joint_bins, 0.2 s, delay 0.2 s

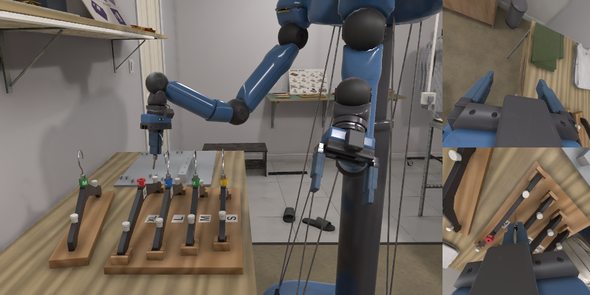R joints -11 37 82 5 -113 70, 635 -91 207, 10 9 -99, -84 -53 -13, 8. L joints 52 0 140 0 -100 25, 336 539 259, 40 50 -77, 91 -31 27, 94. Torso joints 710. Base. Camera 731 1122 528, -25 -93 -25, -96 26 -2

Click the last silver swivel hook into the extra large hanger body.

124 139 116 131 129 162 0 128 128 128 128 128 128 255 128 128 128 128
